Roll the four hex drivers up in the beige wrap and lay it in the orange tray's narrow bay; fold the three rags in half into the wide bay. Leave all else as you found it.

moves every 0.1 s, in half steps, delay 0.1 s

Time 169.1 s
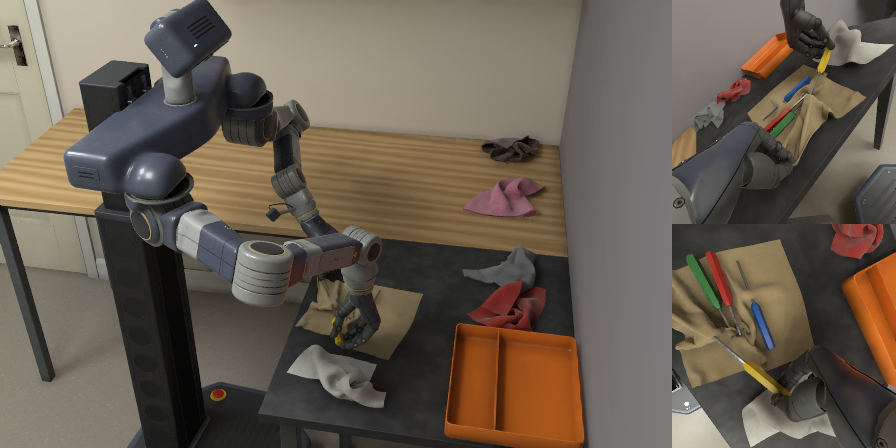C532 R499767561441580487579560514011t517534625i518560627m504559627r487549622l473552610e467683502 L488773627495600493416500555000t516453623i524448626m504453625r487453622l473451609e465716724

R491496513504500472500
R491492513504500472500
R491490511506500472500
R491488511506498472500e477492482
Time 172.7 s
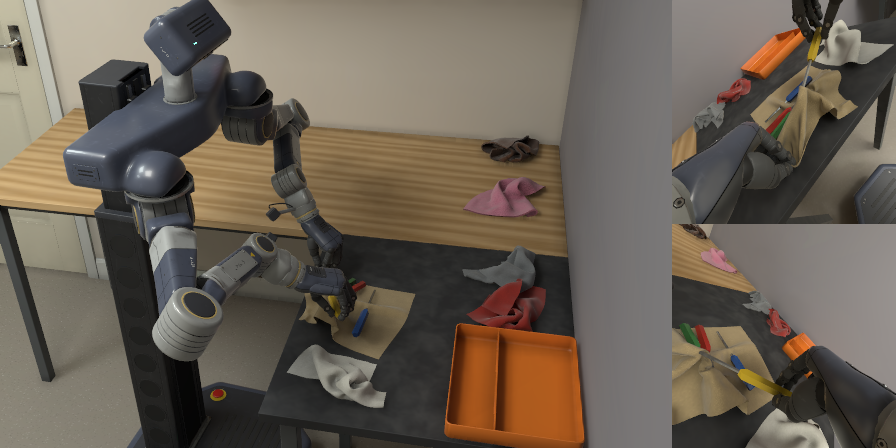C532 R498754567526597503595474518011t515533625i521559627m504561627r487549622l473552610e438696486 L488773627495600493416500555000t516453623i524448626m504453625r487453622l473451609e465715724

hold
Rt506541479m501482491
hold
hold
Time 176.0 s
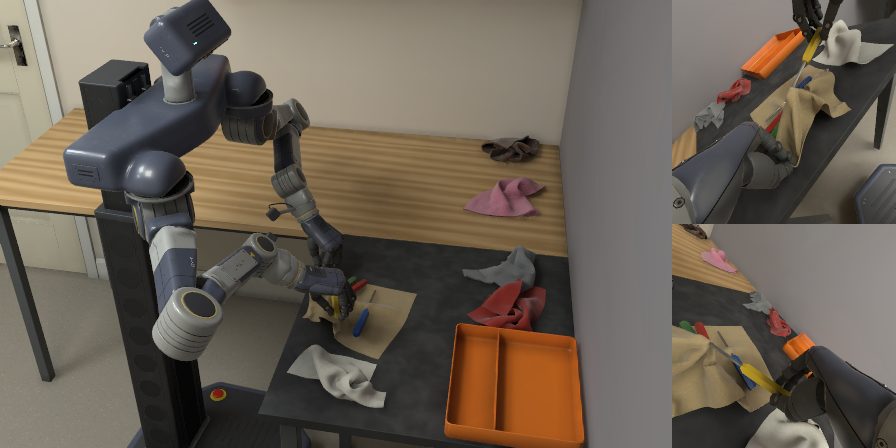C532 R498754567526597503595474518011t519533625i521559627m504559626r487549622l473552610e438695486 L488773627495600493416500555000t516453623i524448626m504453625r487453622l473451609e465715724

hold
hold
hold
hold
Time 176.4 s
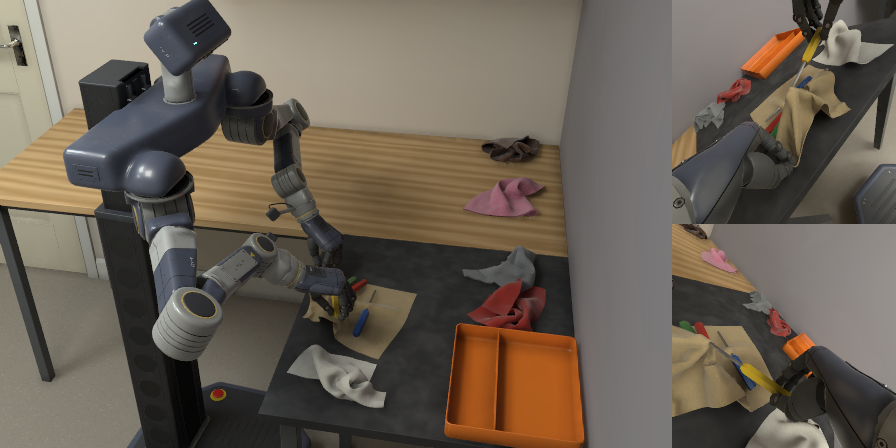C532 R498754567526597503595474518011t519533625i521559627m504559626r487549622l473552610e438695486 L488773627495600493416500555000t516453623i524448626m504453625r487453622l473451609e465715724

hold
hold
hold
hold
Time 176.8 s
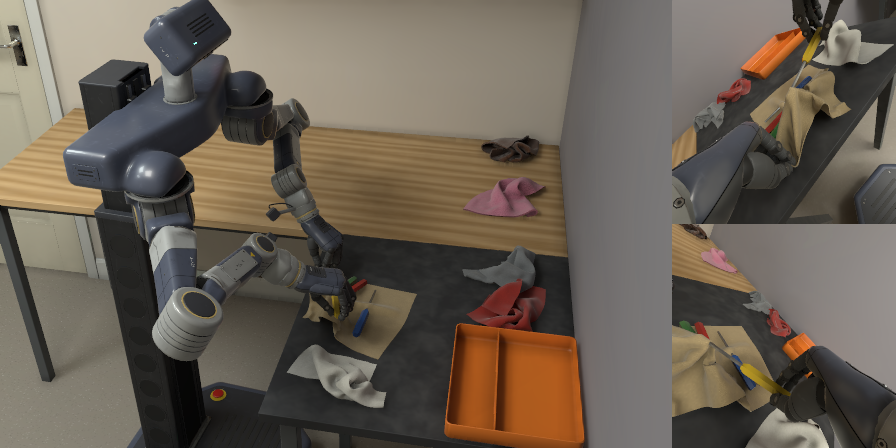C532 R498754567526597503595474518011t519533625i521559627m504559626r487549622l473552610e438695486 L488773627495600493416500555000t516453623i524448626m504453625r487453622l473451609e465715724

hold
hold
hold
hold
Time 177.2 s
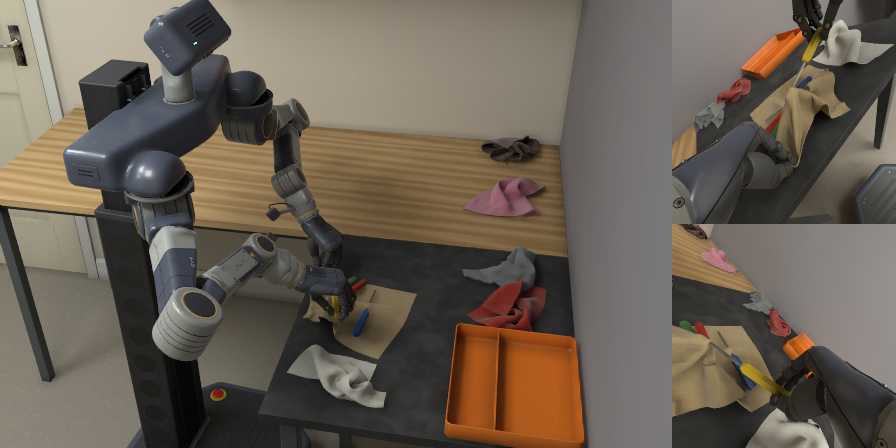C532 R498754567526597503595474518011t519533625i521559627m504559626r487549622l473552610e438695486 L488773627495600493416500555000t516453623i524448626m504453625r487453622l473451609e465715724

hold
hold
hold
hold
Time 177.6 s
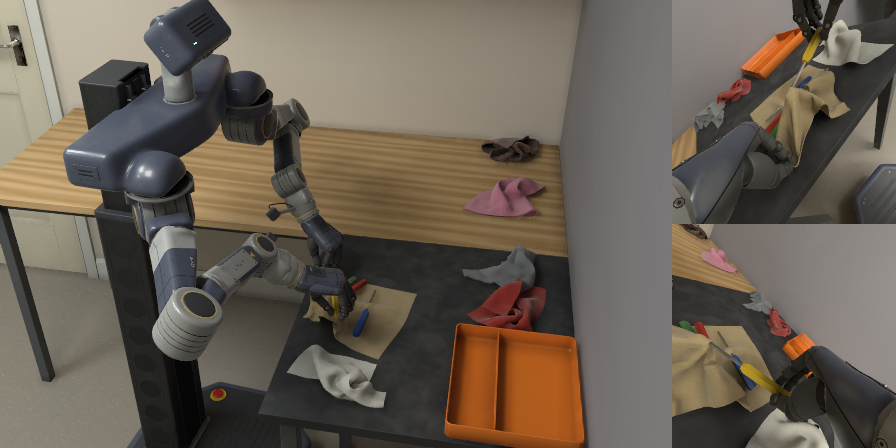C532 R498754567526597503595474518011t519533625i521559627m504559626r487549622l473552610e438695486 L488773627495600493416500555000t516453623i524448626m504453625r487453622l473451609e465715724

hold
hold
Rt503541479m501485493
hold
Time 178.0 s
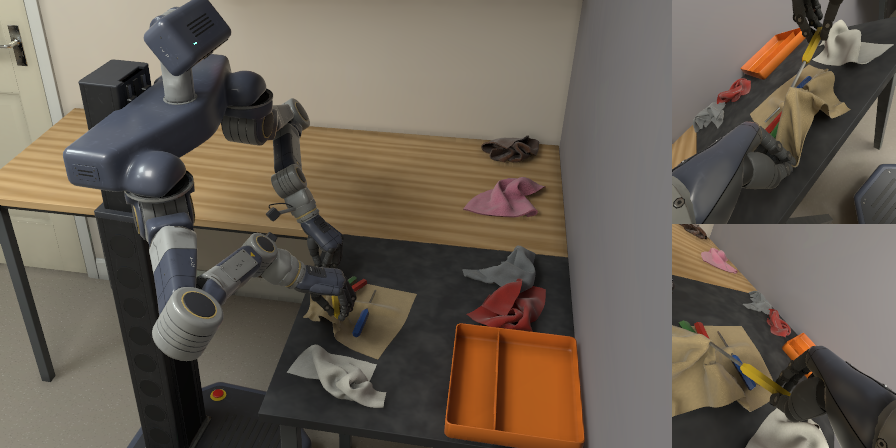C532 R498754567526597503595474518011t519533625i521559627m504559626r487549622l473552610e438695486 L488773627495600493416500555000t516453623i524448626m504453625r487453622l473451609e465715724

hold
hold
hold
hold
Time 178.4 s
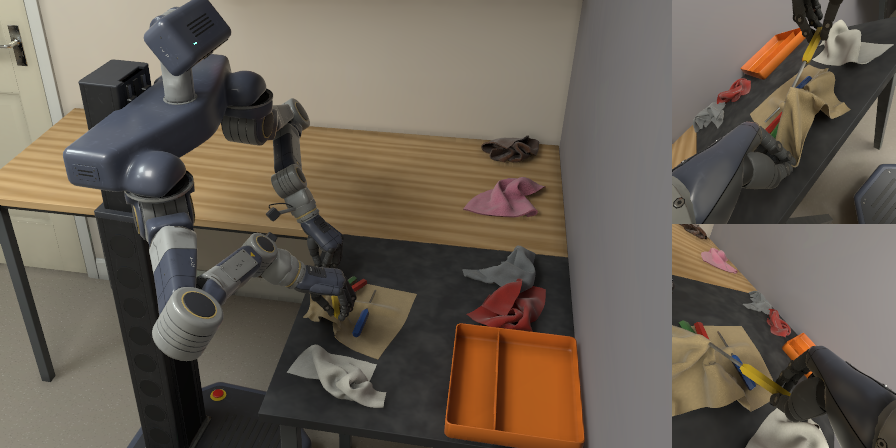C532 R498754567526597503595474518011t519533625i521559627m504559626r487549622l473552610e438695486 L488773627495600493416500555000t516453623i524448626m504453625r487453622l473451609e465715724

hold
hold
hold
hold
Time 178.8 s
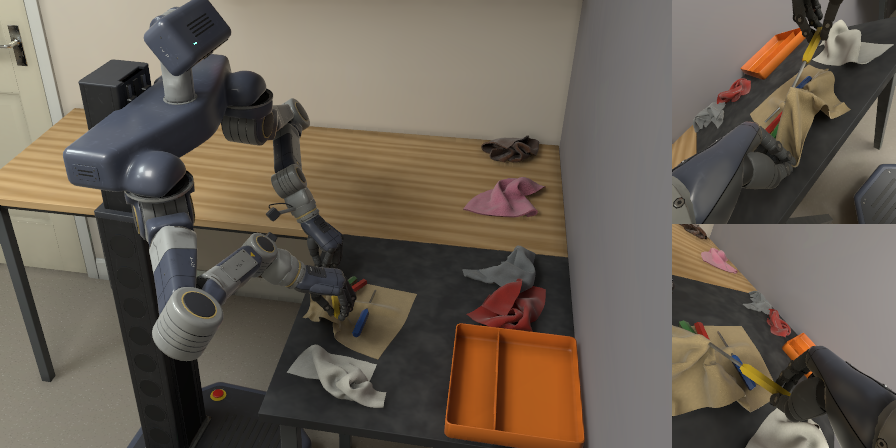C532 R498754567526597503595474518011t519533625i521559627m504559626r487549622l473552610e438695486 L488773627495600493416500555000t516453623i524448626m504453625r487453622l473451609e465715724

hold
hold
hold
hold
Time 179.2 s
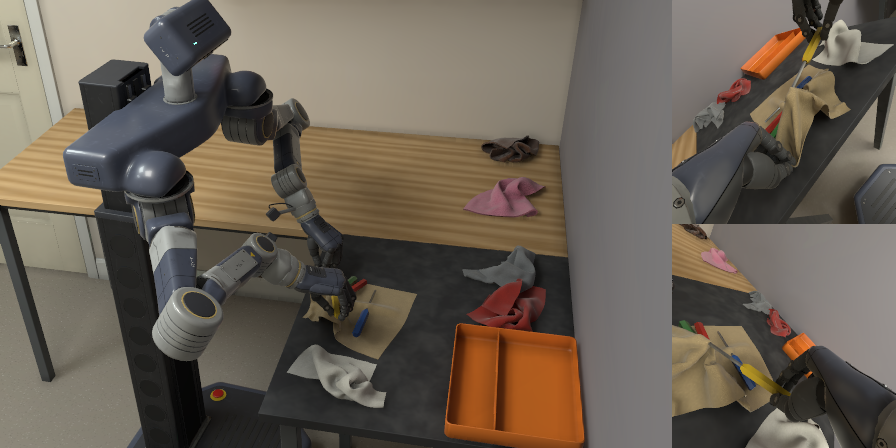C532 R498754567526597503595474518011t519533625i521559627m504559626r487549622l473552610e438695486 L488773627495600493416500555000t516453623i524448626m504453625r487453622l473451609e465715724

hold
hold
hold
hold
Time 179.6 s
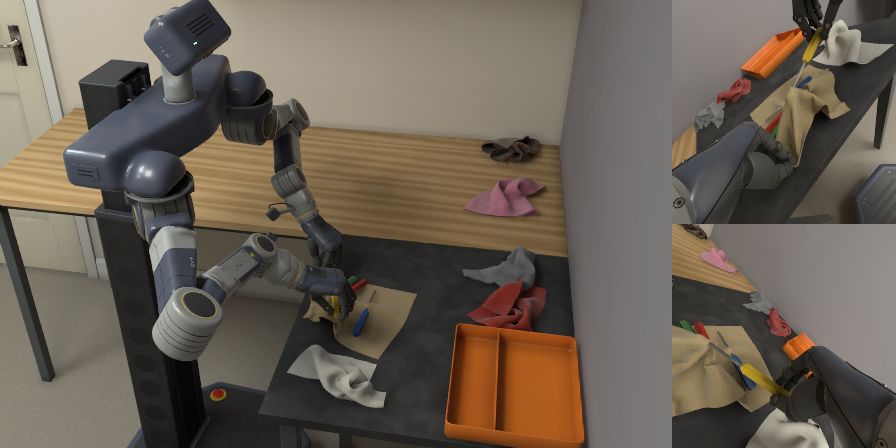C532 R498754567526597503595474518011t519533625i521559627m504559626r487549622l473552610e438695486 L488773627495600493416500555000t516453623i524448626m504453625r487453622l473451609e465715724

hold
hold
hold
hold
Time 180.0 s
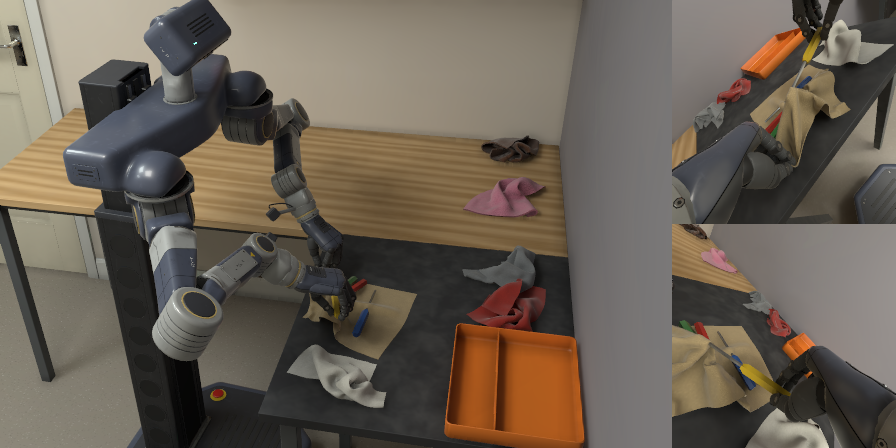C532 R498754567526597503595474518011t519533625i521559627m504559626r487549622l473552610e438695486 L488773627495600493416500555000t516453623i524448626m504453625r487453622l473451609e465715724

hold
hold
hold
hold
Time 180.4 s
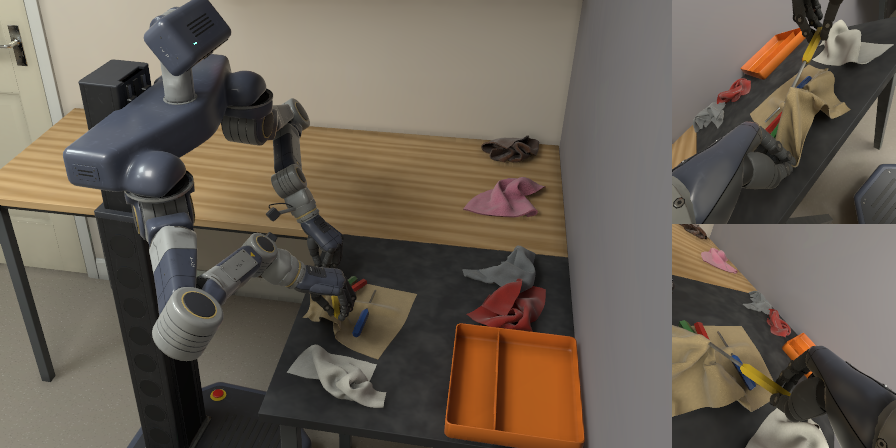C532 R498754567526597503595474518011t519533625i521559627m504559626r487549622l473552610e438695486 L488773627495600493416500555000t516453623i524448626m504453625r487453622l473451609e465715724

hold
hold
hold
hold
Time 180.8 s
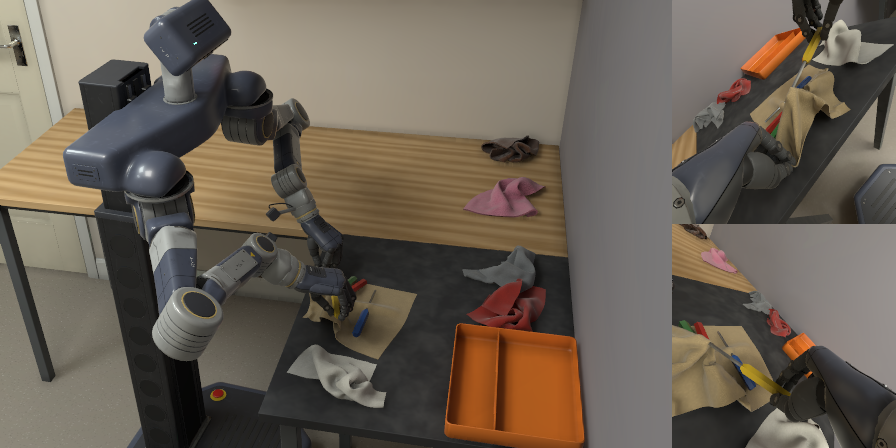C532 R498754567526597503595474518011t519533625i521559627m504559626r487549622l473552610e438695486 L488773627495600493416500555000t516453623i524448626m504453625r487453622l473451609e465715724

hold
R500508498500500506500
R500518494499500512500
R503520492499500514500
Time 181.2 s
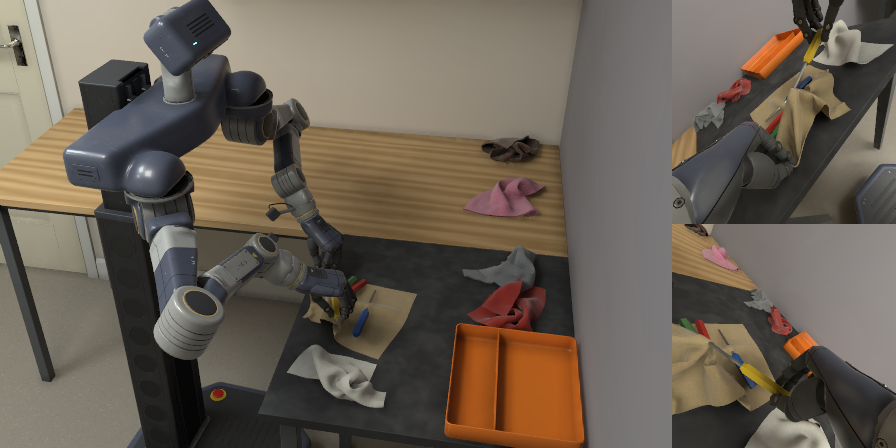C532 R498755566523597502596477518011t519533625i521559627m504559626r487549622l473552610e439695486 L488773627495600493416500555000t516453623i524448626m504453625r487453622l473451609e465715724

R503520492499502514500e516482503
R502520494499502514500e520482506
R500520494499500514500e518480505
R501520492499500512500e514484505
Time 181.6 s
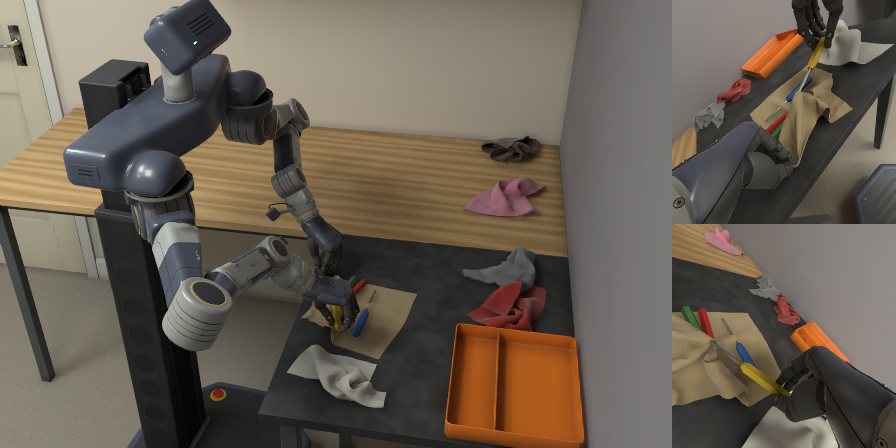C532 R498760565512599501598488518011t519533625i521559627m504559626r487549622l473552610e442691487 L488773627495600493416500555000t516453623i524448626m504453625r487453622l473451609e465715724

R503520492499502512500
R503520492499502514500
R502518494501500514500
R500510496
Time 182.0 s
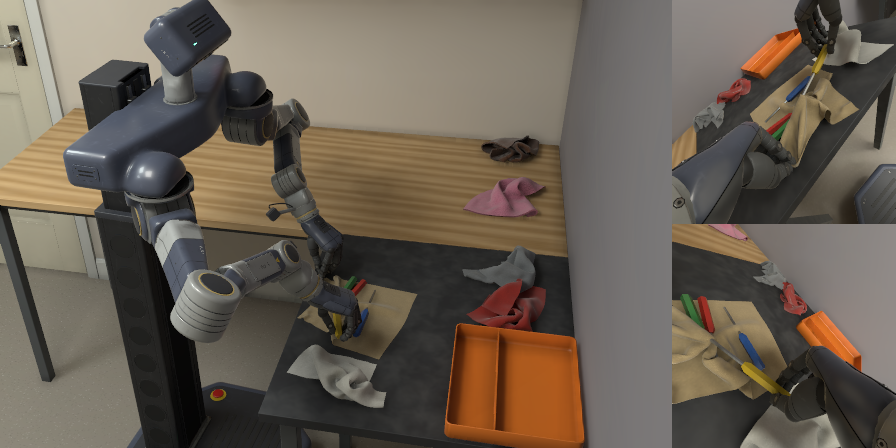C532 R499765563502600500599498517011t519533625i521559627m504559626r487549622l473552610e446688488 L488773627495600493416500555000t516453623i524448626m504453625r487453622l473451609e465716724

R498502498500500502500
hold
hold
hold
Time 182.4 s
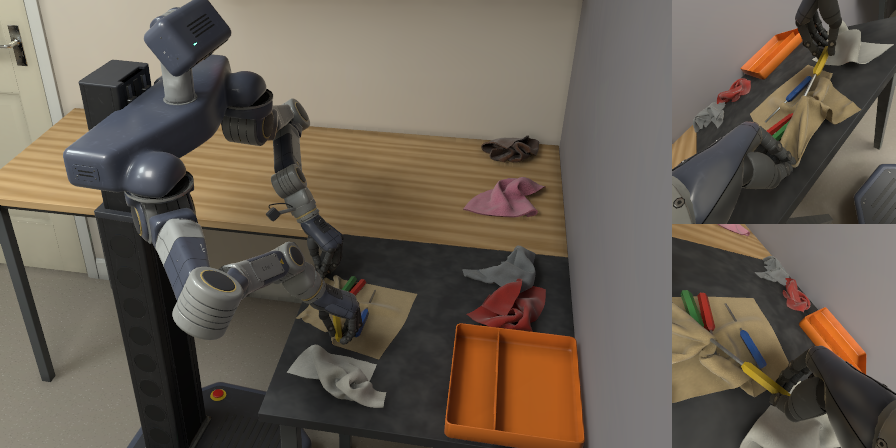C532 R499766563500600500599500517011t519533625i521559627m504559626r487549622l473552610e446687489 L488773627495600493416500555000t516453623i524448626m504453625r487453622l473451609e465716724

R500500496
R501502490
R501504486
R501502486
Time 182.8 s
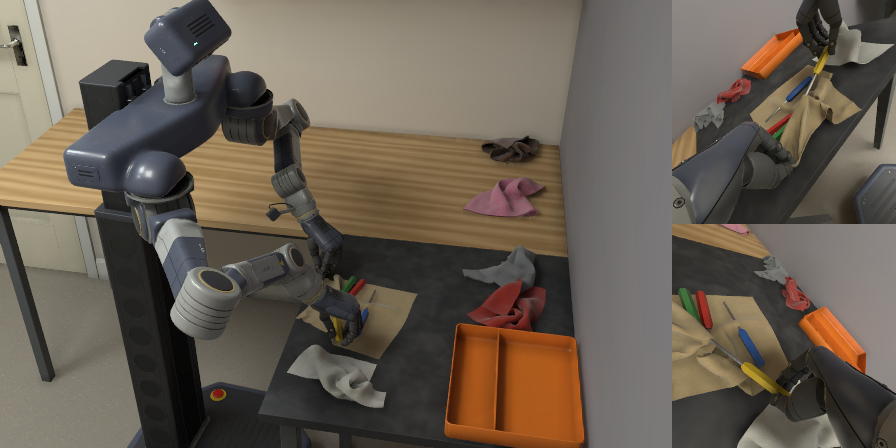C532 R499766562500600500599500517011t519533625i521559627m504559626r487549622l473552610e446687488 L488773627495600493416500555000t516453623i524448626m504453625r487453622l473451609e465716724

R501502488
R501502488
R501502486
R501504484
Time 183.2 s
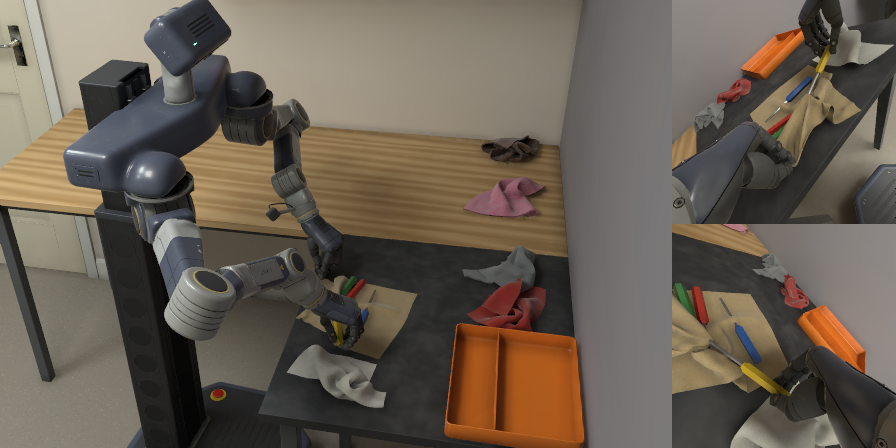C532 R500767559500600500598500517011t519533625i521559627m504559626r487549622l473552610e444686488 L488773627495600493416500555000t516453623i524448626m504453625r487453622l473451609e465716724

R501504486
R501502484
R501502482e494490500
R501502484e494488498
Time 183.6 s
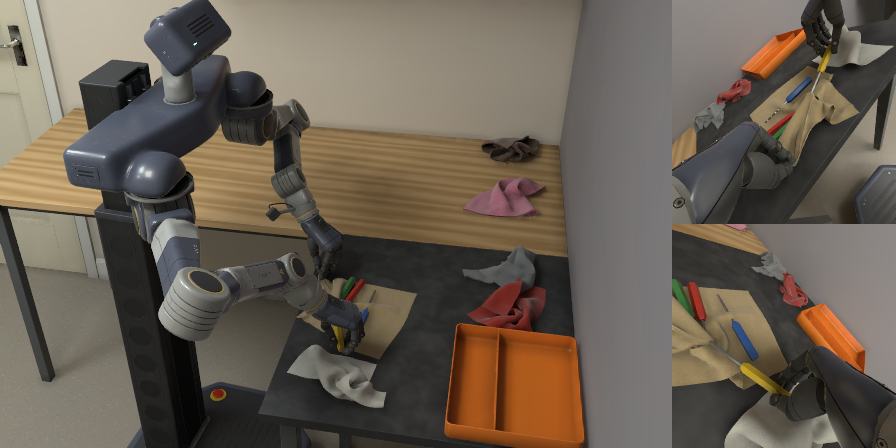C532 R500768557500600501598500518011t519533625i521559627m504559626r487549622l473552610e442686487 L488773627495600493416500555000t516453623i524448626m504453625r487453622l473451609e465716724

R501502488
R501500490
hold
hold
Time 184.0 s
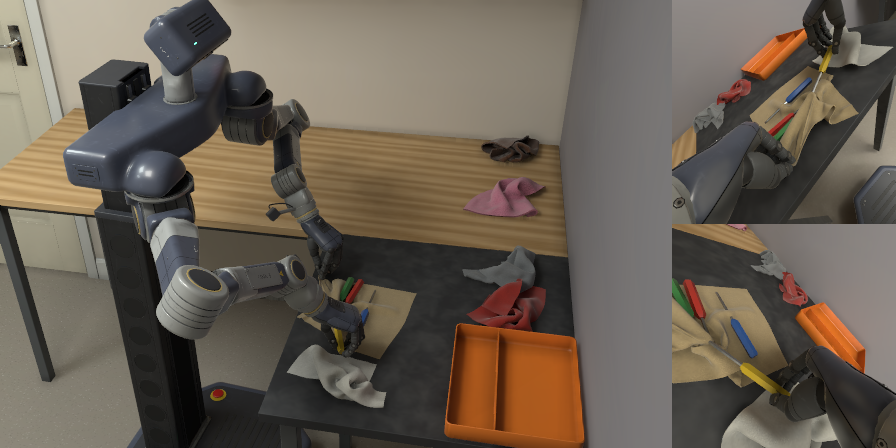C532 R500769556499600501598500518011t520533625i521559627m504559626r487549622l473552610e441685486 L488773626496600492416500555000t516453623i525447626m504453625r487453622l473451609e465716724

hold
hold
R503498488
R503498484
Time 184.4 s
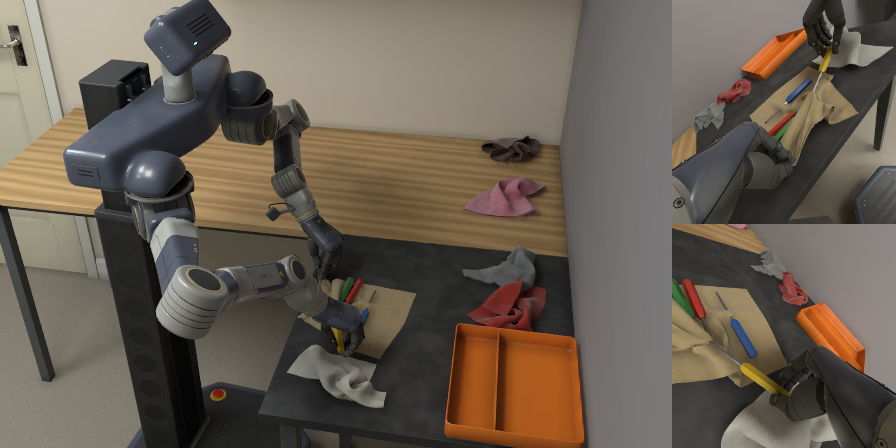C532 R500769556499600501598500518011t520533625i521559627m504559626r487549622l473552610e441685486 L488773626496600492416500555000t516453623i525447626m504453625r487453622l473451609e465716724

R504500480
R504500480
R503498482t501541479
hold
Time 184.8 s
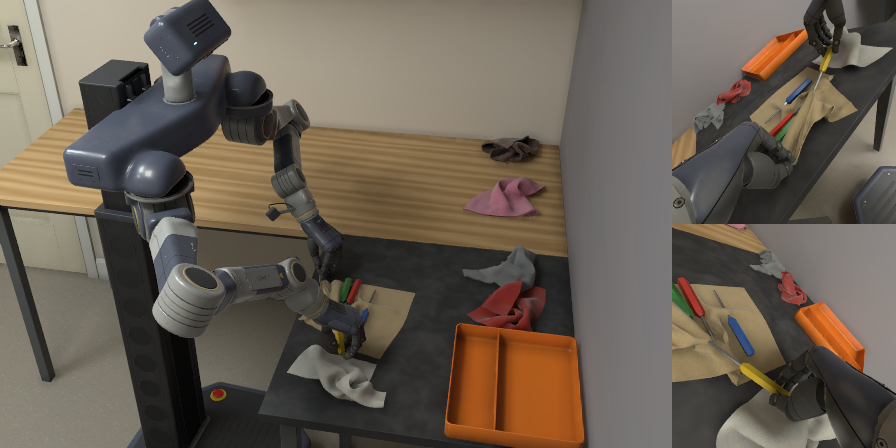C532 R500769554500600501598500518011t520533625i521559627m504559626r487549622l473552610e440683486 L488773626496600492416501555000t516453623i525446627m504453625r487453622l473451609e465716724

R501500488
hold
hold
hold
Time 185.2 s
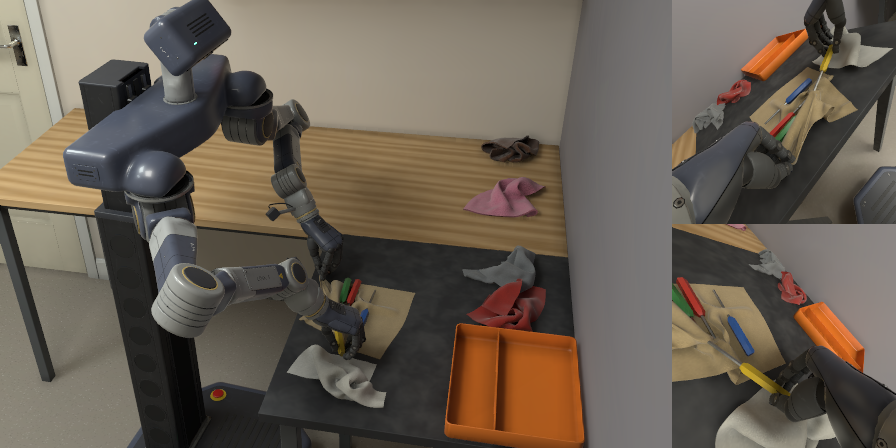C532 R500769554500600501598500518011t520533625i521559627m504559626r487549622l473552610e439683486 L488773626496600492416501555000t516453623i525446627m504453625r487453622l473451609e465716724

hold
hold
hold
hold
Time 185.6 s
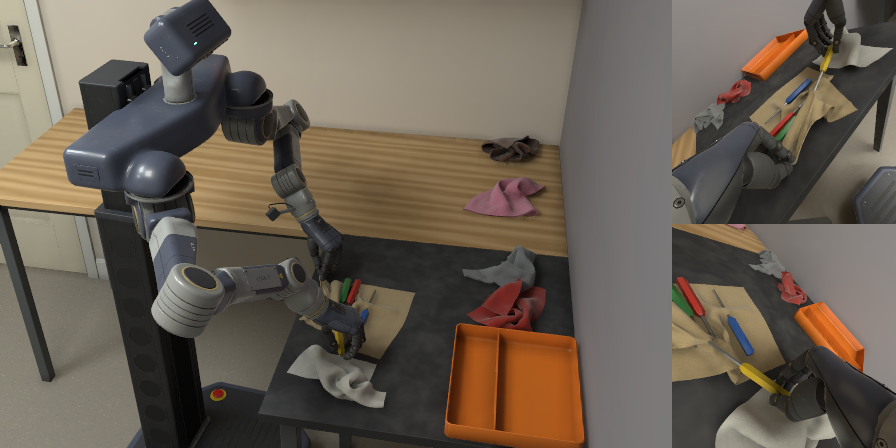C532 R500769554500600501598500518011t520533625i521559627m504559626r487549622l473552610e439683486 L488773626496600492416501555000t516453623i525445627m504453625r487453622l473451609e465716724

hold
hold
hold
hold
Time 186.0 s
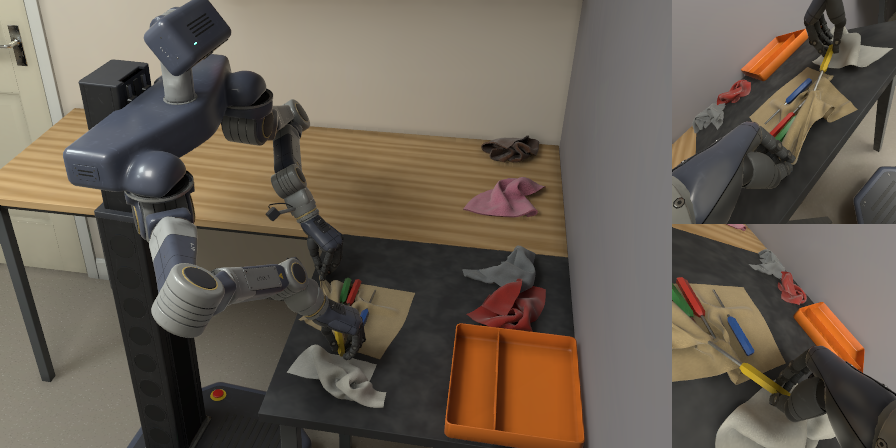C532 R500769554500600501598500518011t520533625i521559627m504559626r487549622l473552610e439683486 L488773626496600492416501555000t516453623i525445627m504453625r487453622l473451609e465716724

hold
hold
hold
hold
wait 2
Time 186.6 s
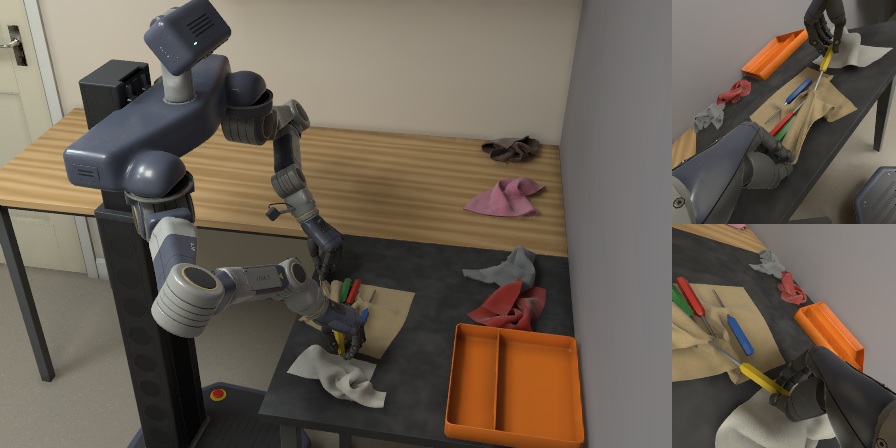C532 R500769554500600501598500518011t520533625i521559627m504559626r487549622l473552610e439683486 L488773626496600492416501555000t516453623i525445627m504453625r487453622l473451609e465716724

hold
hold
hold
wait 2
Rt500541479m501486493
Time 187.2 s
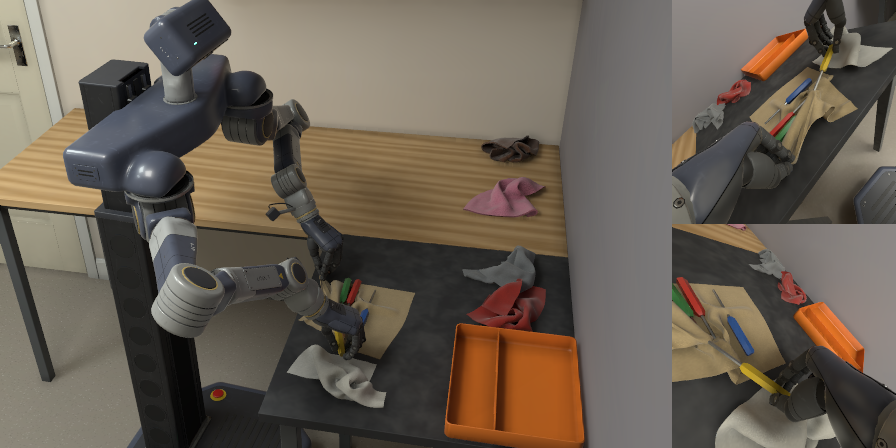C532 R500769554500600501598500518011t520533625i521559627m504559626r487549622l473552610e439683486 L488773626496600492416501555000t516453623i525445627m504453625r487453622l473451609e465716724

hold
hold
Rm499487494
hold
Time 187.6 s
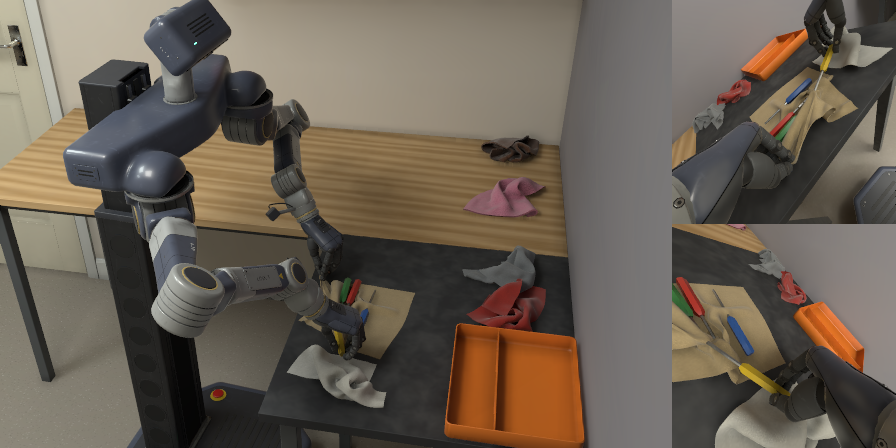C532 R500769554500600501598500518011t520533625i521559627m506559626r487549622l473552610e439683486 L488773626496600492416501555000t516453623i526445627m504453625r487453622l473451609e465716724

hold
hold
hold
hold
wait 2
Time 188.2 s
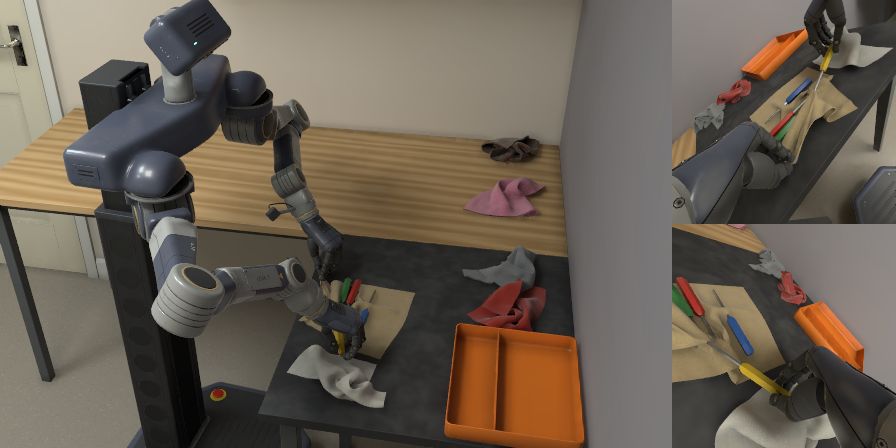C532 R500769554500600501598500518011t520533625i521559627m505559626r487549622l473552610e439683486 L488773626496600492416501555000t516453623i526444627m504453625r487453622l473451609e465716724

hold
hold
hold
Li494520492
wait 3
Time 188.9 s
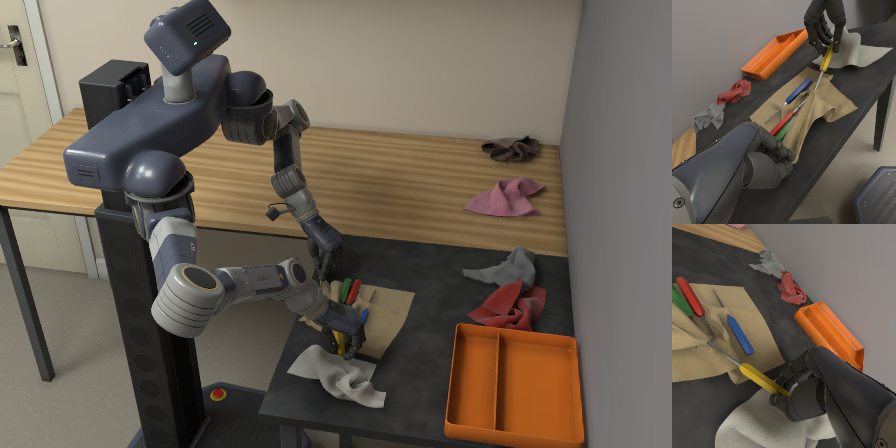C532 R500769554500600501598500518011t520533625i521559627m505559626r487549622l473552610e439683486 L488773626496600492416501555000t517452623i527444627m504453625r487453622l473451609e465716724

hold
hold
hold
hold
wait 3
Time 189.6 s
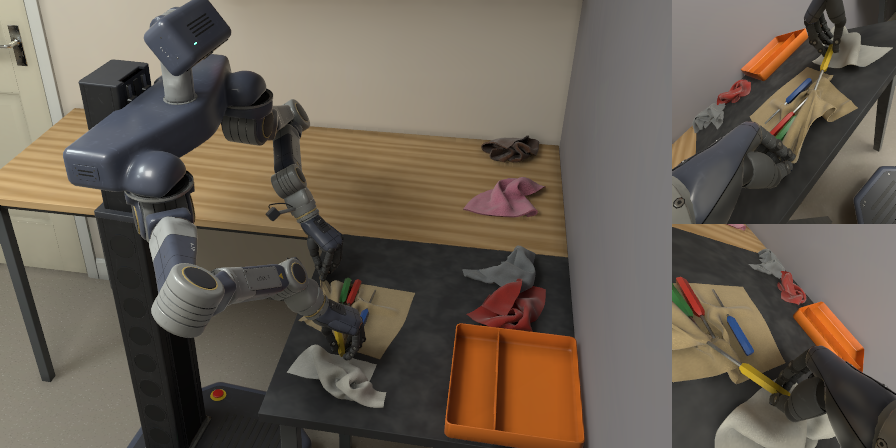C532 R500769553500600501598500518011t520533625i521559627m505559626r487549622l473552610e439683486 L488773626496600492416501555000t517452623i527444627m504453625r487453622l473451609e465716724

hold
hold
hold
hold
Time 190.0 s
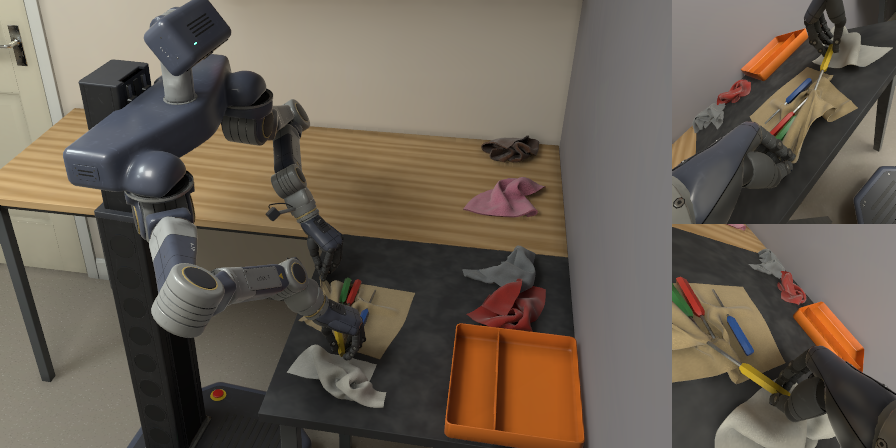C532 R500769553500600501598500518011t520533625i521559627m505559626r487549622l473552610e439683486 L488773626496600492416501555000t517452623i527443627m504453625r487453622l473451609e465716724

hold
hold
hold
hold
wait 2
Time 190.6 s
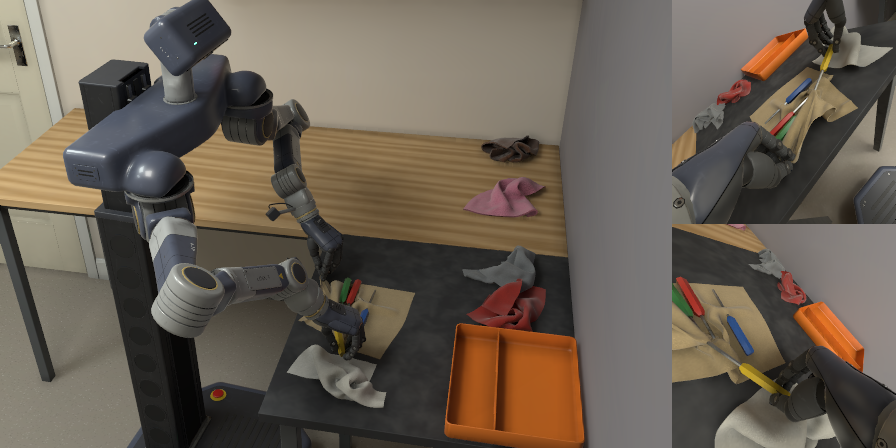C532 R500769553500600501598500518011t520533625i521559627m505559626r487549622l473552610e439683486 L488773626496600492416501555000t517452623i527443627m504453625r487453622l473451609e465716724

hold
hold
hold
hold
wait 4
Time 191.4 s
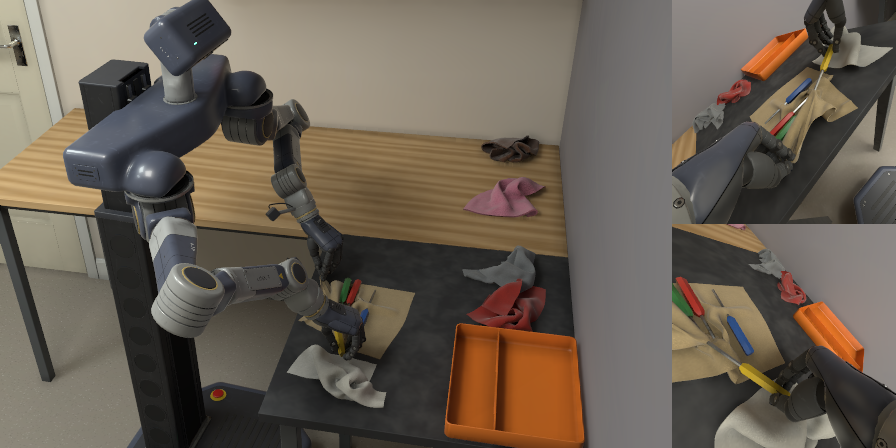C532 R500769553500600501598500518011t520533625i521559627m505559626r487549622l473552610e439683486 L488773626496600492416501555000t517451623i527443627m504453625r487453622l473451609e465716724

hold
hold
hold
hold
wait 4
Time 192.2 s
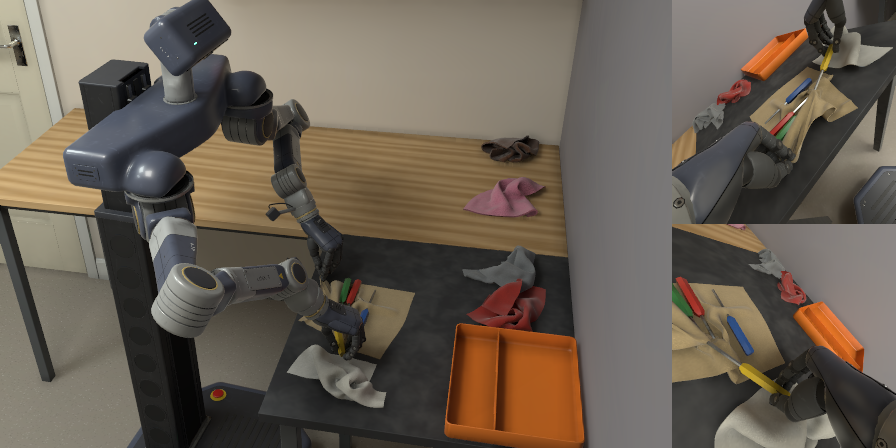C532 R500769553500600501598500518011t520533625i521559627m505559626r487549622l473552610e439683486 L488773626496600492416501555000t517451623i527443628m504454625r487453622l473451609e465716724

hold
hold
hold
hold
hold
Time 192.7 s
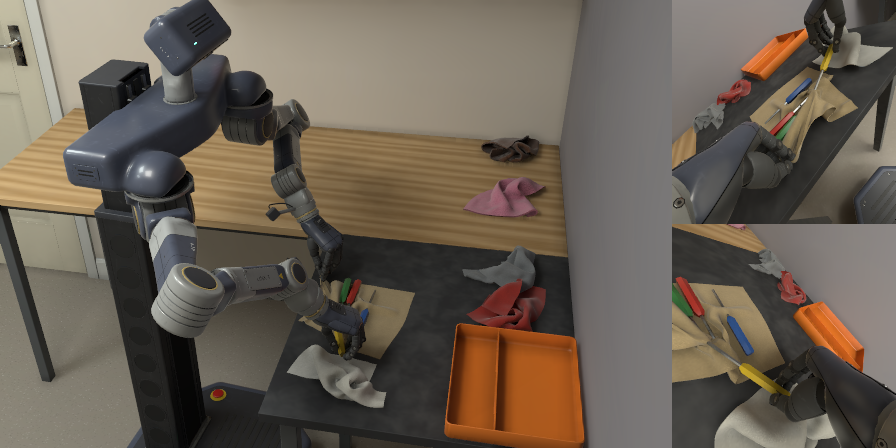C532 R500769553500600501598500518011t520533625i521559627m505559626r487549622l473552610e439683486 L488773626496600492416501555000t517451623i527443628m504454625r487453622l473451609e465716724

hold
R503498482
R504498472
hold
R503500482
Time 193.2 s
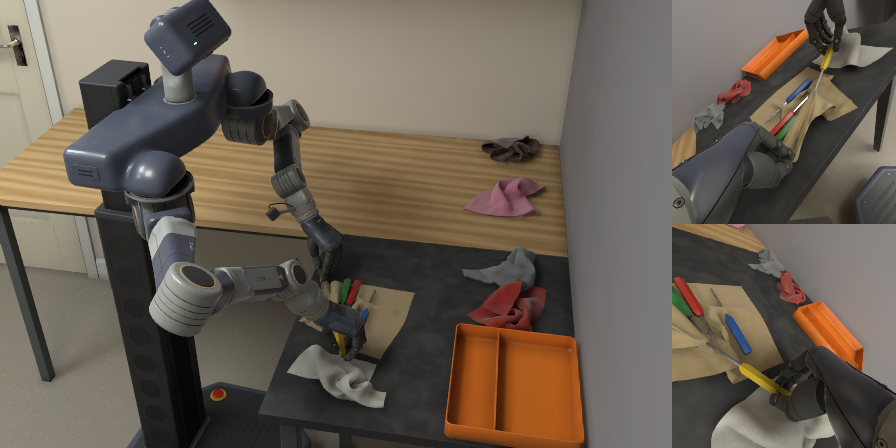C532 R501769552499600501598500518011t520533625i521559627m505559626r487549622l473552610e438682486 L488773626496600492416501555000t518450622i528442628m504454625r487453622l473451609e465716724

hold
hold
hold
hold
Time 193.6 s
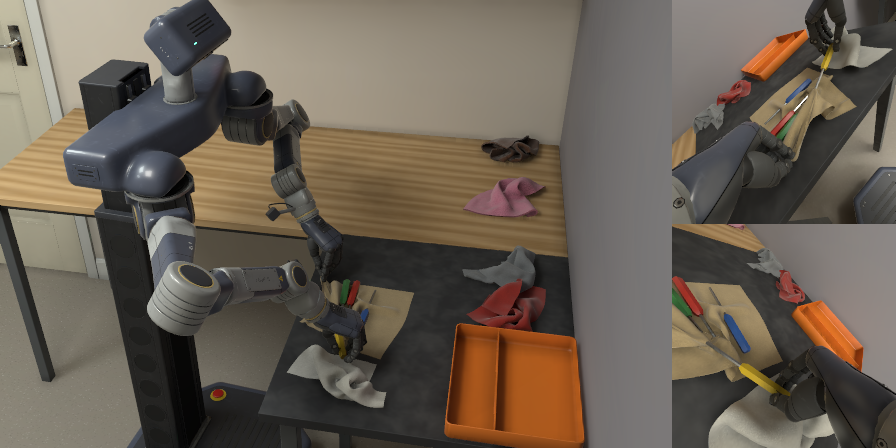C532 R501769551499600502598500518011t520533625i521559627m505559626r487549622l473552610e438682486 L488772626496600492416501555000t518449622i528441628m504455624r487453622l473451609e465716724

R504498478
R504498470
R504500472 Lt499487494
R504500478
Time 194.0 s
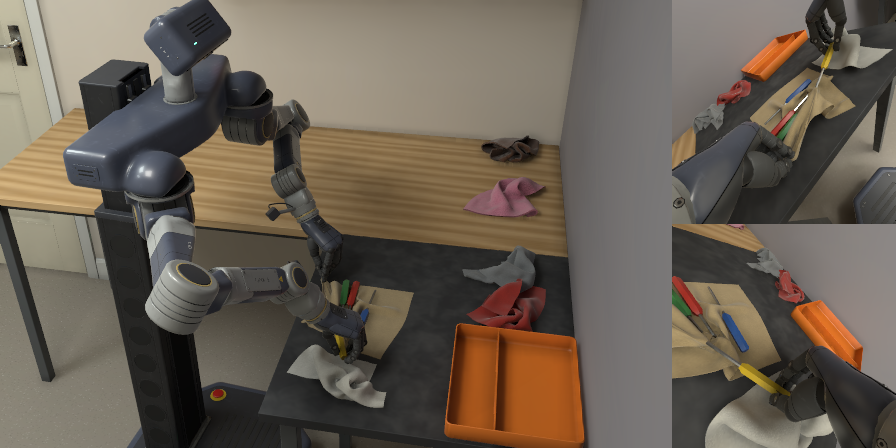C532 R501768550499600502598500518011t520533625i521559627m506559626r487549622l473552610e437681485 L488772626496600491416501555000t518447621i529439628m504456623r487453622l473451609e465716724

Lt499490495
hold
hold
hold
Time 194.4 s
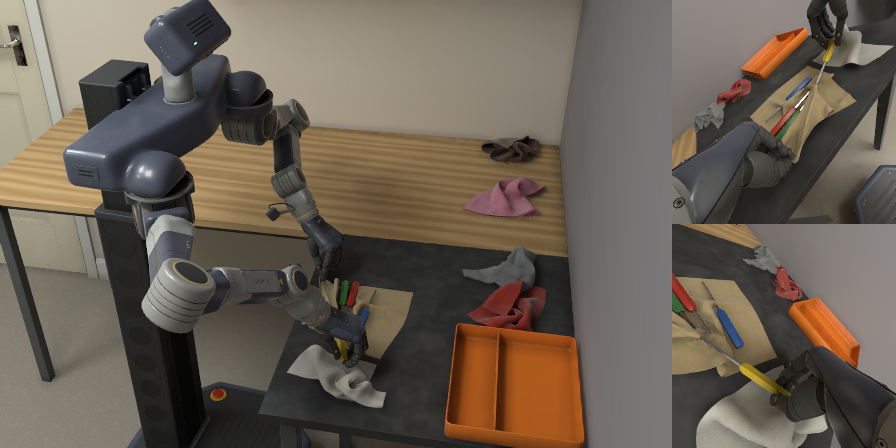C532 R501769548500600501598500517011t519533625i521559627m505559626r487549622l473552610e436680485 L488773627496600493416500555000t517447621i527443628m504457623r487453622l473451609e465716724

hold
hold
hold
hold
